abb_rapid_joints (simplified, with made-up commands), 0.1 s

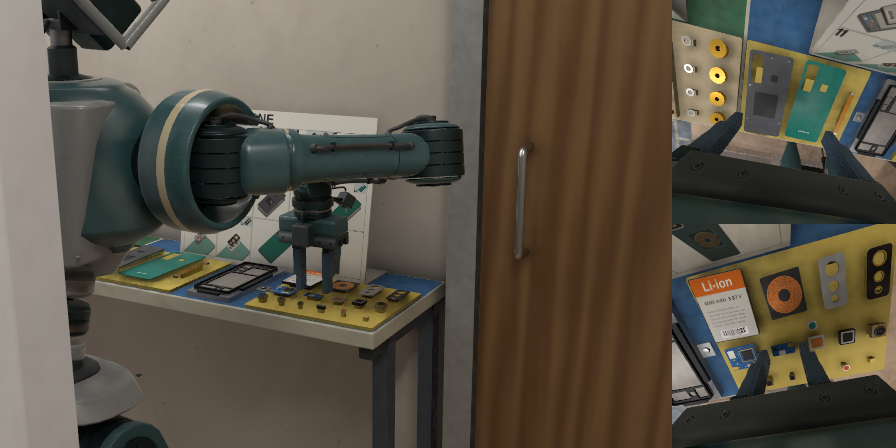R joints 88 40 -101 109 -96 79 -111, 421 -147 35, 0 0 -100, 1 -100 0, 41. L joints 97 59 -97 112 -87 88 -128, 426 261 118, 0 0 -100, 1 -100 0, 110. Torso joints 399. Base. Camera -867 -924 527, 84 48 -25, 49 -87 -1
T_ROB_R: MoveAbsJ [87.9,40.3,-100.7,109.2,-95.8,79.3,-111.0], v10, fine, tool0;
T_ROB_R: g_MoveTo 40.8;
T_ROB_L: MoveAbsJ [97.5,59.1,-96.8,111.5,-86.9,88.2,-127.5], v10, fine, tool0;
T_ROB_L: g_MoveTo 110.0;
Set_torso [398.8];
Set_base [0.0,0.0,0.0];

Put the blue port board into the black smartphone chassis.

T_ROB_R: MoveAbsJ [87.7,40.1,-100.8,109.0,-96.1,79.1,-110.9], v30, fine, tool0;
Set_base [-0.1,0.2,0.0];
